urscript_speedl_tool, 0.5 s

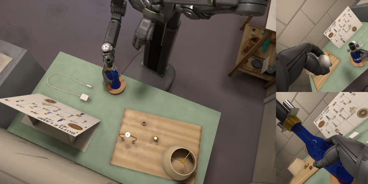R -112 994 501, 68 3 -74, -74 -1 -68, 46, tips 13 7 105, 18 66 105, 4 66 106, -10 68 102, -23 76 91. L 24 673 506, 1 100 -1, 51 0 86, 37, tips 12 -12 104, 20 -62 105, 5 -62 105, -9 -36 47, -18 -35 42. Base. Camera 1126, 2 92 39, 100 -2 0

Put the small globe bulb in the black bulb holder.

speedl(in_tool([0.000, 0.000, -0.001, 0.00, 0.00, 0.00]), a=5) # right
rq_move(154) # right
set_thumb([0.000, 0.000, 0.000]) # right
set_index([0.000, 0.000, 0.000]) # right
set_middle([0.000, 0.000, 0.000]) # right
set_ring([0.000, 0.000, 0.000]) # right
set_little([0.000, 0.000, 0.000]) # right
speedl(in_tool([0.176, -0.106, 0.096, 0.01, 0.00, 0.11]), a=5) # left
rq_move(185) # left
set_thumb([0.000, 0.000, 0.000]) # left
set_index([0.000, 0.000, 0.000]) # left
set_middle([0.000, 0.000, 0.000]) # left
set_ring([0.000, 0.000, 0.000]) # left
set_little([0.000, 0.000, 0.000]) # left
set_base([0.000, 0.000, 0.000])
